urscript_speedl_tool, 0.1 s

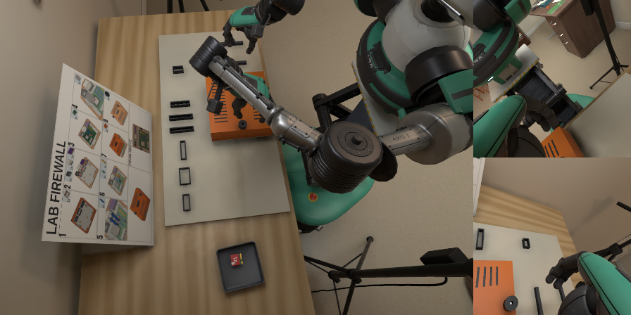R 33 671 634, -1 100 0, -86 -1 52, 44, tips 15 17 124, 24 76 126, 6 76 126, -10 41 64, -21 39 56. L 62 670 398, 0 100 0, -100 0 4, 43, tips 15 -17 124, 24 -76 125, 6 -76 125, -10 -40 62, -22 -40 57. Base. Camera 850, 3 92 38, 100 -4 0

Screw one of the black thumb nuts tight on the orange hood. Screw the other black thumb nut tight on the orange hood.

speedl(in_tool([-0.004, 0.003, -0.007, -0.02, 0.00, -0.03]), a=5) # right
rq_move(137) # right
set_thumb([0.000, 0.000, 0.000]) # right
set_index([0.000, 0.000, 0.000]) # right
set_middle([0.000, 0.000, 0.000]) # right
set_ring([0.000, 0.000, 0.000]) # right
set_little([0.000, 0.000, 0.000]) # right
speedl(in_tool([0.000, -0.002, -0.009, 0.01, -0.01, -0.05]), a=5) # left
rq_move(139) # left
set_thumb([0.000, 0.000, 0.000]) # left
set_index([0.000, 0.000, 0.000]) # left
set_middle([0.000, 0.000, 0.000]) # left
set_ring([0.000, 0.000, 0.000]) # left
set_little([-0.003, 0.001, 0.012]) # left
set_base([0.000, 0.000, 0.00])
